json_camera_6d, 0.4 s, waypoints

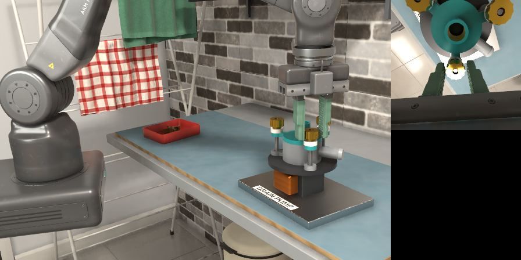R 208 3 785, 5 95 29, 99 -10 14, 33. Camera 408, -6 -95 -29
{"arm": {"position": [0.208, 0.003, 0.785], "rotation": [-0.157, -0.283, 0.946, 0.986, -0.096, 0.135], "gripper": 0.033}}

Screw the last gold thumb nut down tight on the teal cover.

{"arm": {"position": [0.208, 0.003, 0.785], "rotation": [-0.514, -0.227, 0.827, 0.856, -0.198, 0.477], "gripper": 0.033}}
